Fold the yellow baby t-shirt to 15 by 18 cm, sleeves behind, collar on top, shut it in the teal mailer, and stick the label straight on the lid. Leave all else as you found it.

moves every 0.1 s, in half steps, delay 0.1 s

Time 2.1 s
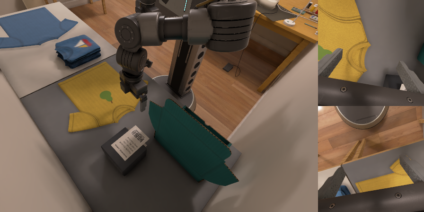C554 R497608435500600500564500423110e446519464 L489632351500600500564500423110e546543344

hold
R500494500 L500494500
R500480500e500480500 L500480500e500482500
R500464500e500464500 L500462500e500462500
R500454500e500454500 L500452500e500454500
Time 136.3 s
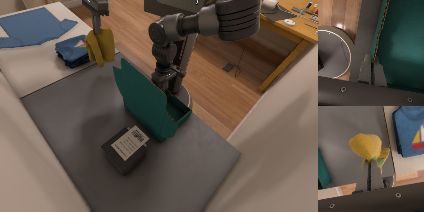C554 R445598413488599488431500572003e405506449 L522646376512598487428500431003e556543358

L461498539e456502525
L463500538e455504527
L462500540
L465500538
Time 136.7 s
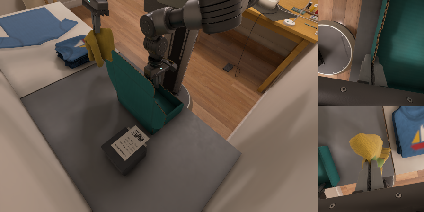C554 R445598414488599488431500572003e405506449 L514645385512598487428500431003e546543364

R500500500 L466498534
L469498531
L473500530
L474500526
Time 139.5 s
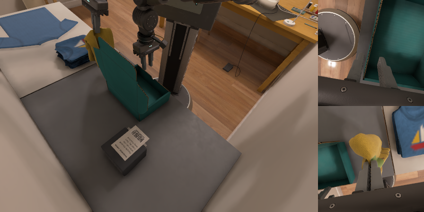C554 R445599414488599488431500572003e405506449 L501627397507600493428500431029e539530372

L536470441517500515500
L541470432515500514500
R500500500 L547470426515500514500
L550472420515500514503
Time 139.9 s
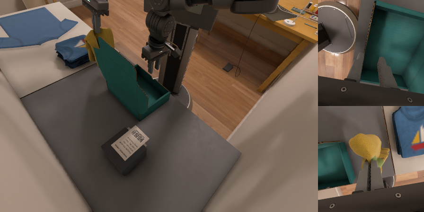C554 R445598413487598488431500572003e405505449 L509620384496600504428500431029e560528359

L551476418515500514500e618498469
L551476416515500514500
L547478424515500514500
L542480428515500514500
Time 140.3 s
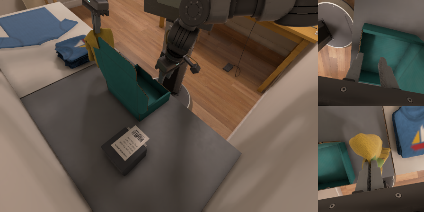C554 R445598413487598488431500572003e405506449 L520615366485598515428500431032e586528352

L537484439515500514500
L530486448515500514500
L522490464515500514500
L513494476513500512500
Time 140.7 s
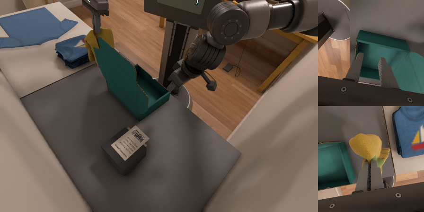C554 R445598413487598488431500572003e405506449 L527611354475593526427500431032e602530350

L505496489
L501498498503500503500
hold
hold
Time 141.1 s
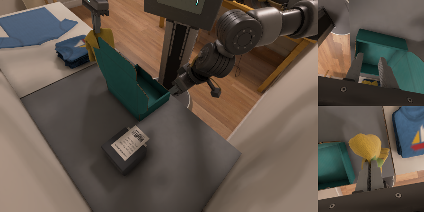C554 R445598413487598488431500572003e405505449 L528611352471590531427500431032e607533350

hold
hold
hold
hold
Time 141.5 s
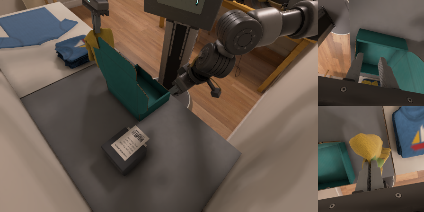C554 R445598413487598488431500572003e405506449 L528611352471590531427500431032e607533350

hold
hold
hold
hold
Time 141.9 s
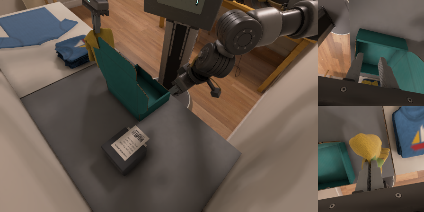C554 R445598413487598488431500572003e405506449 L528611352471590531427500431032e607533350

hold
hold
hold
hold
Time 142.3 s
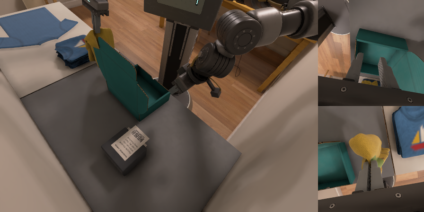C554 R445598413487598488431500572003e405506449 L528611352471590531427500431032e607533350

hold
hold
hold
hold
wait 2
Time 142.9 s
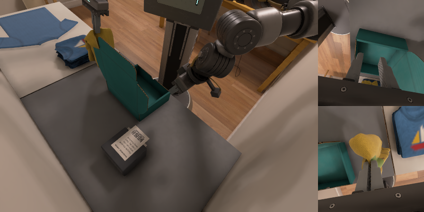C554 R445598413487598488431500572003e405506449 L528611352471590531427500431032e607533350

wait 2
R506502500
R514504495
R523506492
R532508488
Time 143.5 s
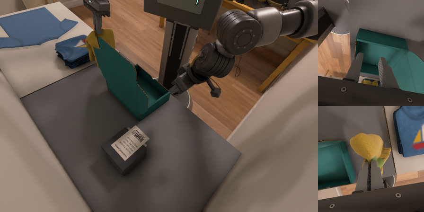C554 R447599413487598488431500572003e406505447 L528611352471590531427500431032e607533350

R540510484
R544512483e537494454
R544514481499500498500e541496455
R545516479
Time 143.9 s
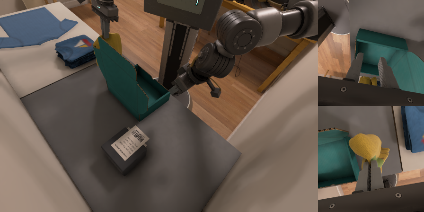C554 R456602409487598488431500572003e413505438 L528611352471590531427500431032e607533350

R542516476
R535516476
R529516477
R525516476
